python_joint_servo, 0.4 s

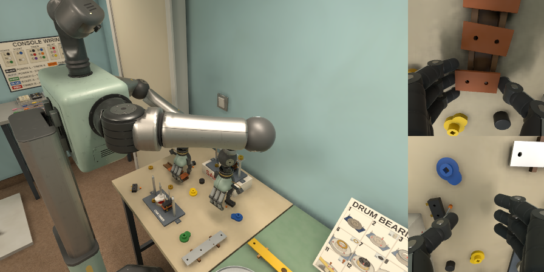R joints 88 41 -125 104 -57 -8 -35, 445 -244 102, -5 0 -100, -99 -9 5, 48, tips 0 -34 145, 23 33 146, 0 32 147, -23 32 147. L joints 68 19 -108 83 -63 -17 -21, 458 80 28, -3 0 -100, 100 8 -3, 54, tips 0 38 145, 23 -31 146, 0 -34 147, -23 -30 146. Torso joints 940. Base. Camera -138 -809 939, 54 65 -53, 77 -64 0
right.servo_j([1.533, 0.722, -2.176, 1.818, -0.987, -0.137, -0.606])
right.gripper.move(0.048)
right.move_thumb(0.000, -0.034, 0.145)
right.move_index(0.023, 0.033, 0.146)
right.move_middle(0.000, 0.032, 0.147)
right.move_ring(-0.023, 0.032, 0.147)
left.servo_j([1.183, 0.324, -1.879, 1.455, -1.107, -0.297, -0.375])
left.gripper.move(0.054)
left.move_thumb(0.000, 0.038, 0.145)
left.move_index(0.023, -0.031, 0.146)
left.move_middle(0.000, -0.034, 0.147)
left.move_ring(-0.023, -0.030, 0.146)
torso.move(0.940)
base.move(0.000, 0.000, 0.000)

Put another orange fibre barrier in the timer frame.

right.servo_j([1.535, 0.723, -2.175, 1.820, -0.988, -0.136, -0.606])
right.move_index(0.023, 0.032, 0.146)
left.servo_j([1.248, 0.277, -1.847, 1.656, -1.235, -0.319, -0.145])
left.gripper.move(0.039)
left.move_thumb(0.000, 0.033, 0.144)
left.move_index(0.023, -0.030, 0.146)
left.move_middle(0.000, -0.029, 0.146)
left.move_ring(-0.023, -0.029, 0.146)
